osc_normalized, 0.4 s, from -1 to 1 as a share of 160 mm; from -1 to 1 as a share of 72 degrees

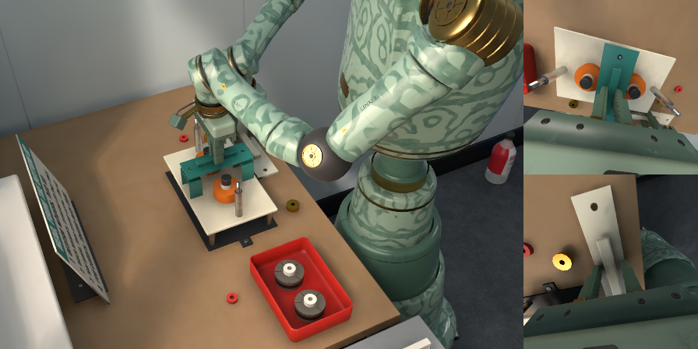R 329 -206 20, 0 0 -100, -95 -31 0, 35. L 402 -10 133, 0 0 -100, 32 -95 0, 13. Base. Camera 440 1019 1059, -9 -72 -69, -99 13 0

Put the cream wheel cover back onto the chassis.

[0.000, 0.001, -0.004, -0.007, -0.005, 0.000, 1.00, 0.001, -0.001, -0.003, 0.000, 0.000, 0.000, 1.00, 0.000, 0.000, 0.000]
